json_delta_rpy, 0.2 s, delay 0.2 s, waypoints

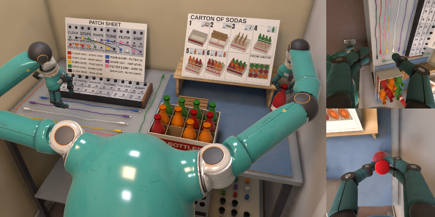R 649 -470 197, 27 0 -96, 0 -100 0, 13, tips 0 -14 144, 12 15 146, -12 16 145. L 293 352 278, 28 -2 -96, 96 -4 28, 49, tips 0 34 145, 12 -32 147, -12 -33 146. Base. Camera -500 -234 955, 75 20 -63, 24 -97 -2

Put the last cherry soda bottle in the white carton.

{"right": {"position": {"x": -23.4, "y": 33.8, "z": 83.2}, "rotation": {"roll": 0.0, "pitch": -0.1, "yaw": 0.0}, "grip": 0.00, "thumb": {"thumb_x": 0.0, "thumb_y": 26.4, "thumb_z": -14.5}, "index": {"index_x": 0.0, "index_y": -21.6, "index_z": -9.8}, "middle": {"middle_x": 0.0, "middle_y": -20.9, "middle_z": -9.0}}, "left": {"position": {"x": -0.6, "y": 0.0, "z": -0.4}, "rotation": {"roll": 0.4, "pitch": -0.3, "yaw": 0.6}, "thumb": {"thumb_x": 0.0, "thumb_y": -0.8, "thumb_z": -0.2}, "index": {"index_x": 0.0, "index_y": -0.1, "index_z": -0.3}, "middle": {"middle_x": 0.0, "middle_y": -0.1, "middle_z": -0.1}}, "base": {"forward": -0.4, "left": -0.1, "turn_left": 0.0}}
